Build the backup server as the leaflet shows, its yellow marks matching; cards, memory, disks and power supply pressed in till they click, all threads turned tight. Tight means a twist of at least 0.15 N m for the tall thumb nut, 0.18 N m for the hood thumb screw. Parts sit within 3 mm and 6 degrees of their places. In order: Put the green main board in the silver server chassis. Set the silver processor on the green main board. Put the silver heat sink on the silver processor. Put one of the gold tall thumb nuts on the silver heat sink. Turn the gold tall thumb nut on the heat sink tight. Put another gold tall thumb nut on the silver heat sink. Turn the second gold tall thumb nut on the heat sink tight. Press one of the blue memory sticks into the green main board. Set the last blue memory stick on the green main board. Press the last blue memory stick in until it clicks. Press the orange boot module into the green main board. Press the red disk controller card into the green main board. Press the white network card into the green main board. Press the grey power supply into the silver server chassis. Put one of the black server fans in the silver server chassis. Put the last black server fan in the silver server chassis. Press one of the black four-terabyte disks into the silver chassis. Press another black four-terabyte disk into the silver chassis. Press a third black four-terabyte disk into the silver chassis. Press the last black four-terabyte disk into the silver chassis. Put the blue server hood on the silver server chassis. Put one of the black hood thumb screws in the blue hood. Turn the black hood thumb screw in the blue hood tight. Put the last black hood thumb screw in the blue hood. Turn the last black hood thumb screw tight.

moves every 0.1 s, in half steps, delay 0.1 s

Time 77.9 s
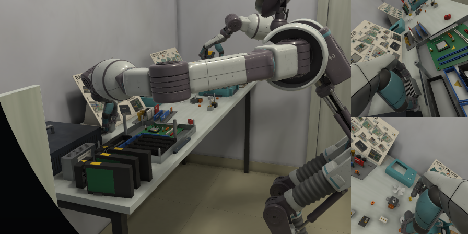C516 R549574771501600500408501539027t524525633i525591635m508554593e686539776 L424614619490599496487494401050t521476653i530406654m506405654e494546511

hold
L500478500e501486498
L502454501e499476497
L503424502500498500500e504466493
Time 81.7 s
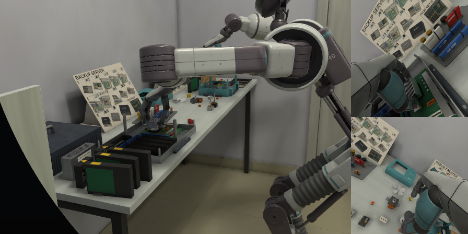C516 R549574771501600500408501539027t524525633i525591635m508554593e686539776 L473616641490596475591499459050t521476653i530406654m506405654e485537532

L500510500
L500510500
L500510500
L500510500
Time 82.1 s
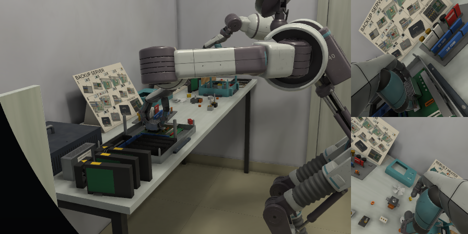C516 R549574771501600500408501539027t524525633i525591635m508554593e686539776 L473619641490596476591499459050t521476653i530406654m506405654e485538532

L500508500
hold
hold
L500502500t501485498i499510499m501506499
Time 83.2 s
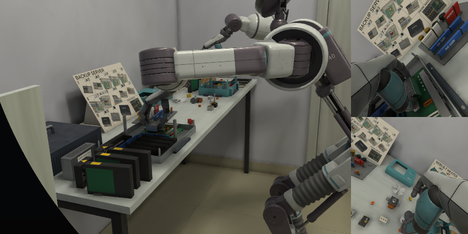C516 R549574771501600500408501539027t524525633i525591635m508554593e686539776 L473620642490596476591499459054t521477653i530403654m506403654e485539532

Lt500507500
Lt500507500i501500500m500500499
L503498499t500508500i500502500m500501500
L503488499t500508500e500486500
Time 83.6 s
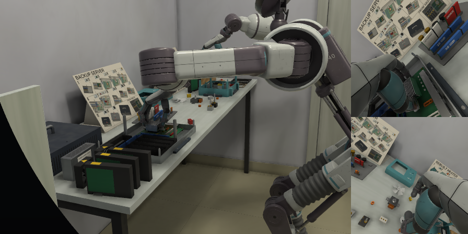C516 R549574771501600500408501539027t524525633i525591635m508554593e686539776 L473620642490596475591499459058t521478653i530400654m506400654e485539532

L503476499t500508500
L501466498t500507501m500501500
L500460500t500501500
L500464500t500498500
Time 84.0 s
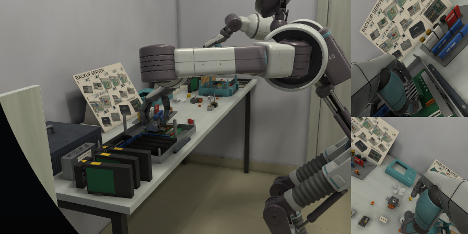C516 R549574771501600500408501539027t524525633i525591635m508554593e686540776 L473616641490596476591499459064t521486653i530401654m506401654e485536532

L500474500t500497500
Li500499500
L500496500m500499500
hold
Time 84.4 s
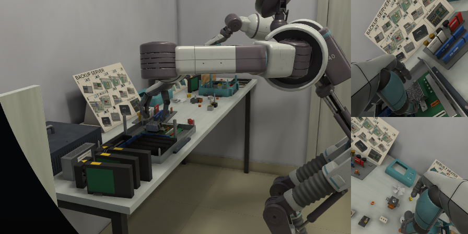C516 R549574771501600500408501539027t524525633i525591635m508554593e686540776 L473610641490596476591499459062t522484653i530401654m506401654e485534531

hold
Ri500500501
Rt500497507i498506509
Rt501485517i497519518
Rt499472519i497531516
Rt498467511i499526508
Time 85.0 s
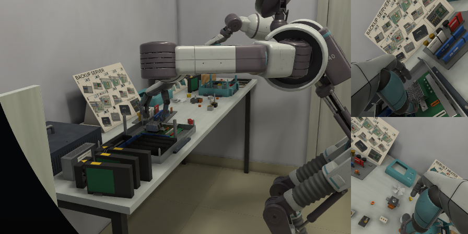C516 R549574771501600500408501539043t525516646i522605650m508554593e686540776 L473610641490596476591499459063t522484653i530401654m506400654e485534531

Ri500518500
Rt498489499
Rt499495499
hold
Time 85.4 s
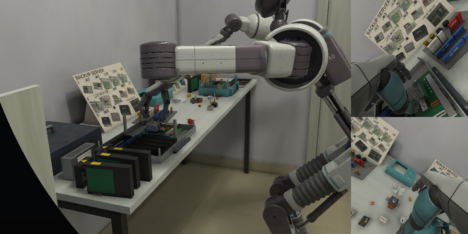C516 R549574771501600500408501539085t522486652i521629653m508554593e686540776 L473610641490596476591499459063t522484653i530401654m506400654e485534531

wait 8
R497500498t500504501i501497501 L500496500
R486504489500496500500t500508501i500489502 L499480497
R469510474500492500500t500511501i500487502 L497462489502500501500e508478484
R449514456500486500500t500511501i500487501 L496444469503500499500e518468460
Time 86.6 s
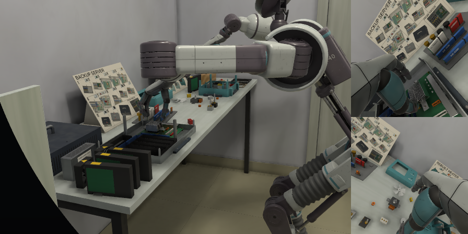C516 R547574770500600500407501537076t522492653i521622654m508554593e685540777 L473608641490596476591499459063t522484653i530401654m506400654e486534531

R436518444499484502500t500511500i500489500 L492434448506500499500e531468428
R425520434499482502500t500511500i500489500 L487436423507500497500
R420522431501480503500t500511500i500489500 L486448406508498495500
R419522430502478501500t500511500i500489500 L485460399508498495500
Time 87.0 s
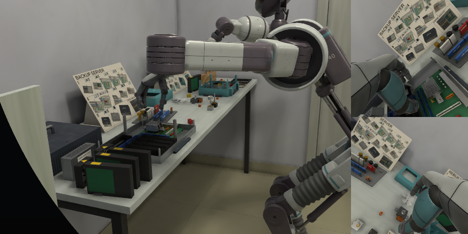C516 R534578758500600499403500526055t522506653i521607655m508554593e672539781 L471595629491597479591500459063t522483653i530401654m506400654e492528517

R419522430501478503500t500511500i500489500 L484466398509500496500e578504383
R420522431499478502500t499510500i500489500 L482468397509500496500e584506388
R420522431499480502500t500510500i501489500 L485470396508500495500e589514393
R420522431501480503500t500509500i501494500 L486470394508498495500e591518404
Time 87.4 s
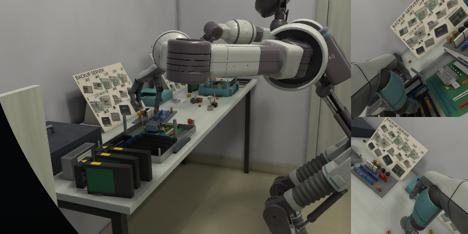C516 R517583744499600499401500510035t521519653i522593655m508554592e652541785 L468588608493599486592500460063t522483653i530401654m506400654e507529492

R420524431501478503500t500509500i500495500e406506500 L483470395509498496500
R419522433499478502500t500499500i500498500e402506495 L483468395509500496500
R418520432499480502500t500502499i500493499m500500498e399506491 L483468395509500496500
R420524431499480502500t500501500i500498500m500500501e404512487 L485472396508498495500
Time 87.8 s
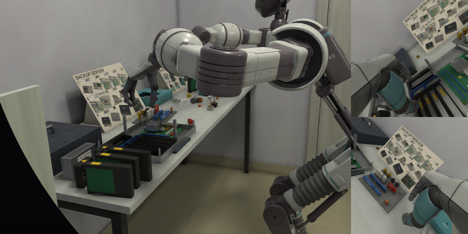C516 R500588729499600499400499495025t521525653i522588655m508554592e631542785 L465581587496600492592500460063t522483653i530401654m506400654e527533473

R419518430500480504500t500505500i500499500m500500501e403510482 L485470399508498495500
R420522431500478504500t500504500e403512477 L486474409507500497500
R420524431501478503500t500502500i500498500e405516474 L488480422507500497500
R419520433501480503500t500504499i501494499m500500497e404512468 L489482441
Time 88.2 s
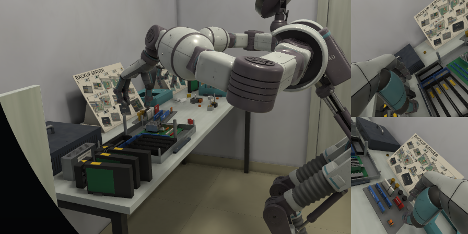C516 R483592715498600499402498480020t522529653i522586655m509554593e610545782 L462576567499600498592500460063t522483653i530401654m506400654e544540461

R419524433501480503500t500499500i500501500m500501500e406512465 L493488458504500498500
R419524433499480502500t500501500i500502500m500500501e413518462 L497494479
R420522431498478503500e413518458
R422524432500480504500e415516454
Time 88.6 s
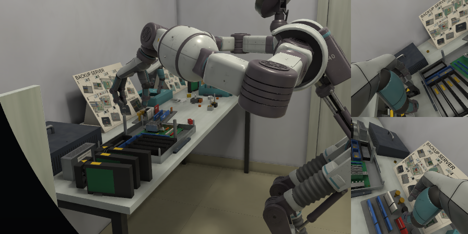C516 R466597700498600498406497465019t522530653i523585654m509554593e590547774 L460573560500600500592500460063t522483653i530401654m506400654e551542458

R424532436501480503500e419518452
R439534447501484503500
R457544463499490502500
R478544482499494502500 L500500500
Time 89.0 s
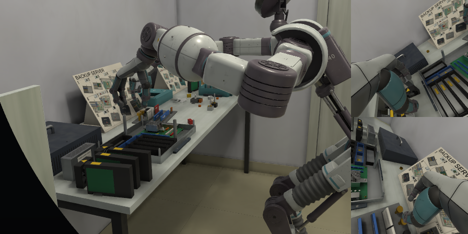C516 R452604688497600498412496453019t522531653i523585655m509554593e573551765 L460574560500600500592500460063t522483653i530401654m506400654e551542458

R493538496
R502522501501500503500
hold
R500500500
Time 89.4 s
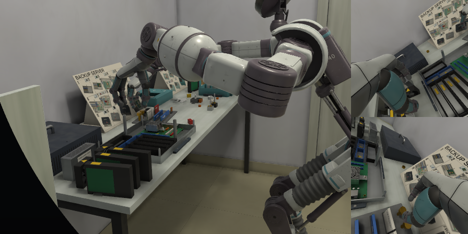C516 R450610687496600497412496452019t522531653i523585655m509554593e571555762 L460573560500600500592500460063t522483653i530401654m506400654e551542458

hold
R500502500
R500514500
R500526500
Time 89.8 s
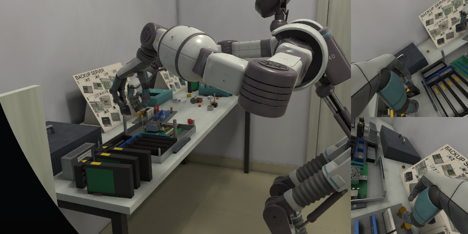C516 R450610687496600498412495452019t522531653i523585655m509554593e571555762 L460573560500600500592500460063t522483653i530401654m506400654e551542458

R500536500
R499538502
R500534500e501510498
R500526500
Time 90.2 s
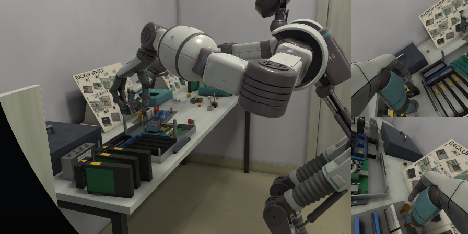C516 R450618687496600497412495452019t522531653i523585655m509554593e571559762 L460573560500600500592500460063t522483653i530401654m506400654e551542458

R500512500
hold
hold
Rt500501500i500499500
Rt500504500i500496500
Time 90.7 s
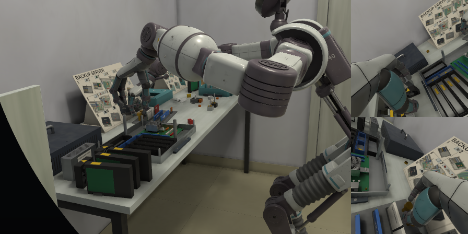C516 R450620687496600497412495452019t522531653i523585655m509554593e571560762 L460573560500600500592500460063t522483653i530401654m506400654e551542458

hold
Rt499504500i500496500
Rt499503500i500496500
Rt500503500i501496500
Rt500503500i500496500
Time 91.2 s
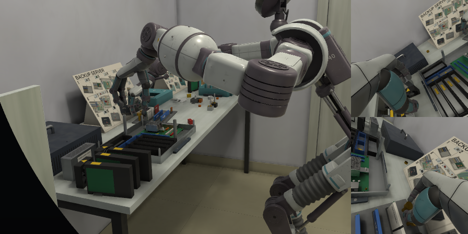C516 R450620687496600497412495452011t521536653i523581655m509554593e571560762 L460573560500600500592500460063t522483653i530401654m506400654e551542458

Rt500499500i500499500
Rt500503499i500496499m500500498
Rt501508498i501492498m500499496
Rt501510497i501491497
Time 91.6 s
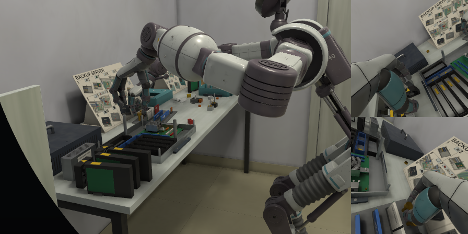C516 R450620687496600497412495452010t521536653i523578655m509554592e571560762 L460573560500600500592500460063t522483653i530401654m506400654e551542458

Rm500500496
Rt501510498i501491498m500500496
Rm500500496
Rm500500496
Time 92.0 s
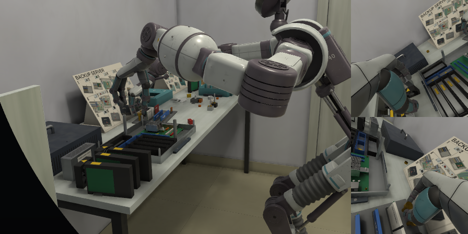C516 R450620687496600497412495452008t521538653i523578655m509554587e571560762 L460573560500600500592500460063t522483653i530401654m506400654e551542458

R500498500
R500484500m500500496
R500466500
R500444500m500500496
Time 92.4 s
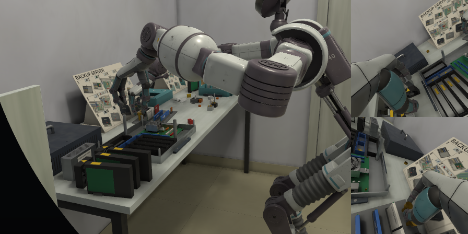C516 R450618687496600498412495452008t521538653i523578655m509554583e571560762 L460574560500600500592500460063t522483653i530401654m506400654e551542458

R502430497e498466503
R504418486m500501498e494458501
R506412471500498500500e489456498
R514430443500494500500e480466490
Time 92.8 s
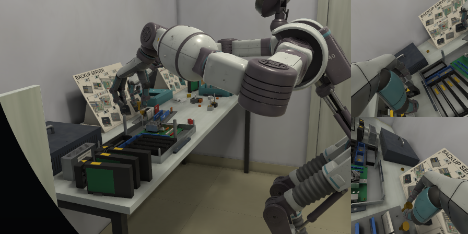C516 R450603685496600498412495452008t521538653i523578655m509554579e571553762 L460573560500600500592500460063t522483653i530401654m506400654e551541458

R521454417498492499500m500501499e475474484
R526476403501490498500
R525488400501490498500
R526496398500490500500
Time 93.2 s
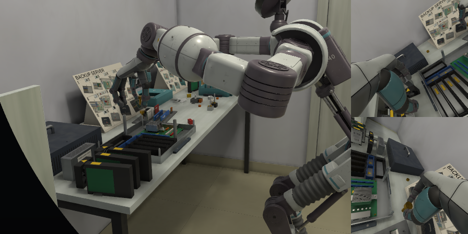C516 R455594668496600498416495447009t521538653i523578655m509555578e566547760 L460573560500600500592500460063t522483653i530401654m506400654e551542458

R526504398498490499500
R524518404498490499500e465506466
R523534415500490500500e470512469
R515552446e482524479
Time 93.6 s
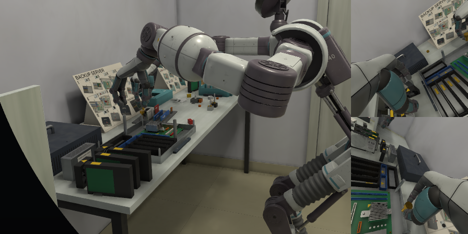C516 R460596648497600497419496441009t521538653i523578655m509555578e558548753 L460573560500600500592500460063t522483653i530401654m506400654e551542458

R507566478e497536493
R501556498e503532499
R501542503e503524499
R499522502e503512502
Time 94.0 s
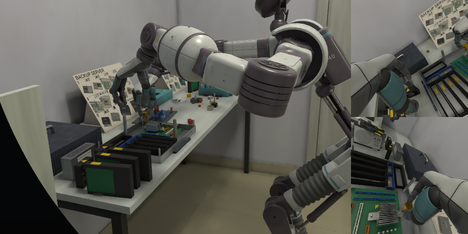C516 R461608643497600497420496440009t521538653i523578655m509555578e556554750 L460574560500600500592500460063t522483653i530401654m506400654e551542458

R500506500
hold
hold
R500500500
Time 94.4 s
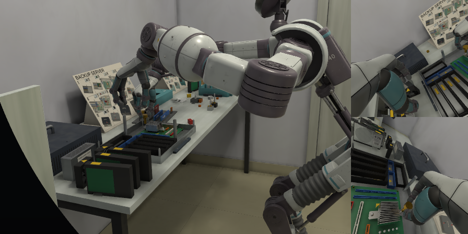C516 R461610643497600497420496440009t521538653i523578655m509555578e556555750 L460573560500600500592500460063t522483653i530401654m506400654e551542458

R500504500501500503500
R500510500502500504500
R500512500
R501510498
R501510498
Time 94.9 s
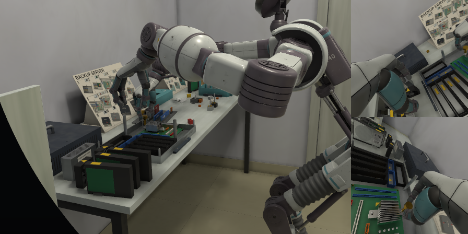C516 R461611643495600498420495440009t521538653i523578655m509555578e556556750 L460573560500600500592500460063t522483653i530401654m506400654e551542458

R500510500
R500512500
R500510500
R500506500
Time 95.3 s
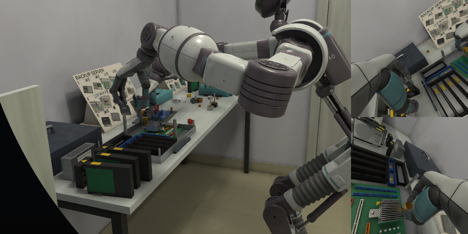C516 R461613643495600498420495440009t521538653i523578655m509555578e556557750 L460573560500600500592500460063t522483653i530401654m506400654e551542458

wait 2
Rt501505499i501495499m500500501
Rt500497500i500503500m500500502
Rt499495500i501505500m500500503
Rt494497500i506503500m500500504
Rt488502500i512499500
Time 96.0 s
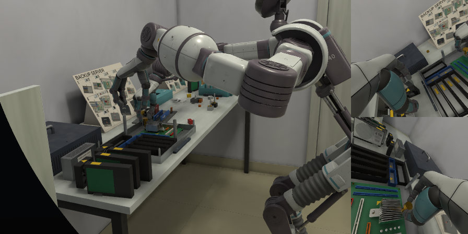C516 R461614643495600498420495440012t521535653i524580655m509555580e556558750 L460573560500600500592500460063t522483653i530401654m506400654e551542458

Rt484507500i515493500m500500503
Rt486509500i512491500
Rt495509500i505491500m500500502
Rt503509500i498491499
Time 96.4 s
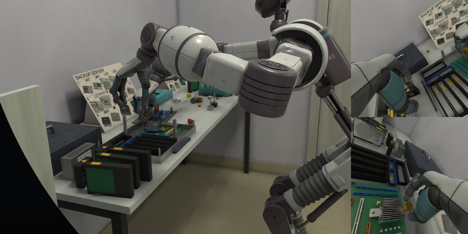C516 R461614643495600498420495440006t505539653i540576655m509555584e556558750 L460573560500600500592500460063t522483653i530401654m506400654e551542458

Rt508510499i494491498
Rt508505500m500500501
Ri495495498
Rt508503500i496496498
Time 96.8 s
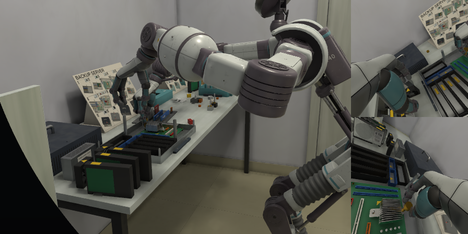C516 R461614643495600498420495440000t506546653i538570655m509555585e556558750 L460573560500600500592500460063t522483653i530401654m506400654e551542458

Rt509503499i495496498
Rt510503498i494496497m500500501
Rt511503498i493496497
Rt511504498i492495497
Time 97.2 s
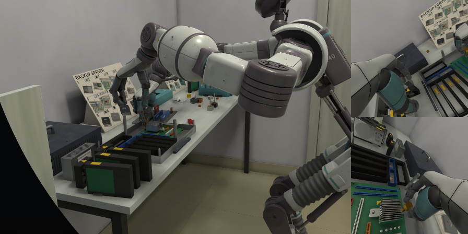C516 R461614643495600498420495440002t510542653i534574655m509555586e556558750 L460573560500600500592500460063t522483653i530401654m506400654e551542458

Rt511506498i494494498
Rt509507498i495493498
Rt505499500i497501500
Rt503497500i499503500
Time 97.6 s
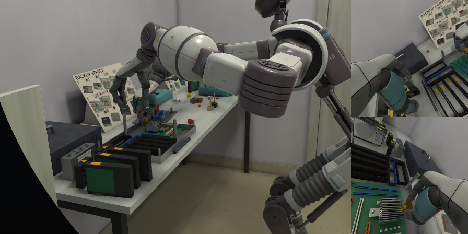C516 R461614643495600498420495440008t518538653i525578655m509555587e557558750 L460573560500600500592500460063t522483653i530401654m506400654e551542458

Rt502495500i500505500
Rt497497500i503503500
Rt490500500i509500500
Rt485506500i514494500
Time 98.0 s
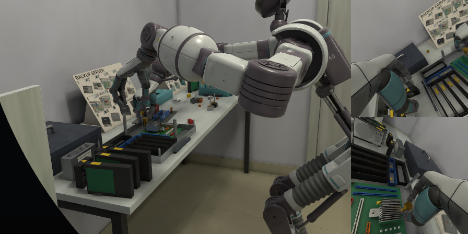C516 R461614643495600498420495440015t520534653i524582655m509555587e557558750 L460573560500600500592500460063t522483653i530401654m506400654e551542458

Rt485509500i514491500
Rt492510500i508491500
Rt500509500i501492499
Rt506509499i495491498
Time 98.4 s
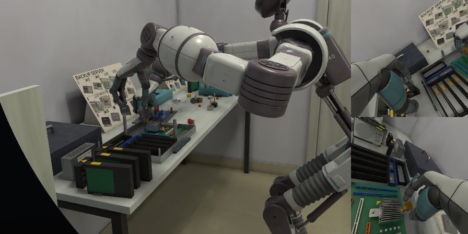C516 R461614643495600498420495440004t503541653i541574655m509555587e556558750 L460573560500600500592500460063t522483653i530401654m506400654e551542458

Rt507508499i494492498
Rt507504499i495494498
Rt507502500i496496498
Rt509502500i496496498
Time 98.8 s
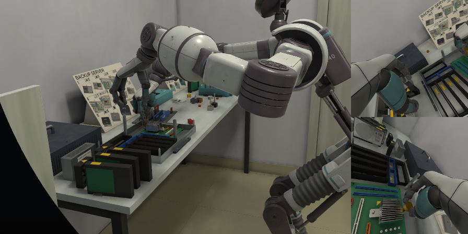C516 R461614643495600498420495440000t506546653i537570655m509555587e556558750 L460574560500600500592500460063t522483653i530401654m506400654e551542458

Rt510502499i495496498
Rt511503499i494496498
Rt512504498i493495497
Rt512505498i493495497
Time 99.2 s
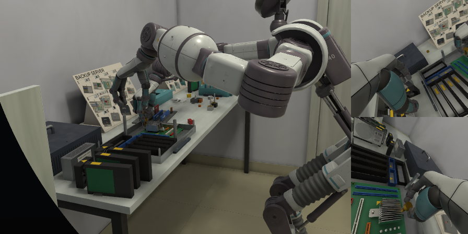C516 R461614643495600498420495440003t510541653i533574655m509555587e557558750 L460574560500600500592500460063t522483653i530401654m506400654e551542458

Rt511506498i494494498
Rt509507498
Rt504498500i498502500
Rt502495500i500505500
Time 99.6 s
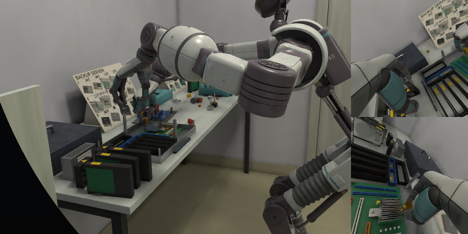C516 R461614643495600498420495440008t519538653i524577655m509555587e557558750 L460574560500600500592500460063t522483653i530401654m506400654e551542458

Rt500496500i502504500
Rt494498500i507502500
Rt487503500i512497500
Rt484508500i515492500
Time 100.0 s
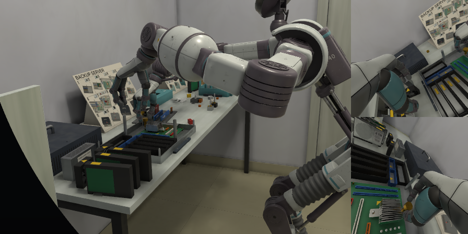C516 R461614643495600498420495440015t519534653i526582655m509555587e556558750 L460573560500600500592500460063t522483653i530401654m506400654e551542458

Rt488510500i510491500
Rt496509500i503492499
Rt504509499i497491498
Rt508509499i495491498
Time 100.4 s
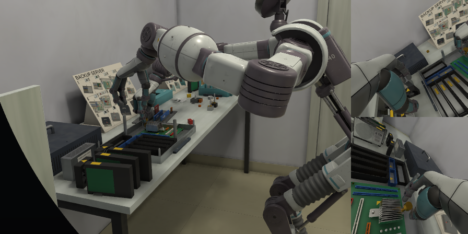C516 R461614643495600498420495440001t503543653i540573655m509555587e556558750 L460573560500600500592500460063t522483653i530401654m506400654e551542458

Rt508505500i496494499
Rt507503500i496495498
Rt508502500i495496498
Rt509502499i494496498
